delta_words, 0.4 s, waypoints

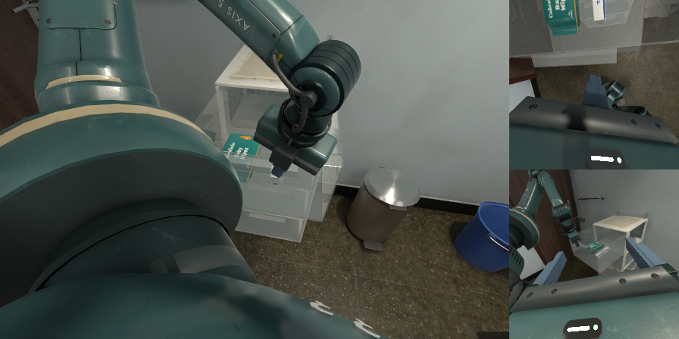R 344 128 93, -58 7 81, 80 -13 58, 110. L 46 301 308, -14 94 30, 85 27 -46, 0. Camera 741, 0 70 71, 100 0 0

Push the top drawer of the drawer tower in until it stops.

R down 35 L down 35 cw 1
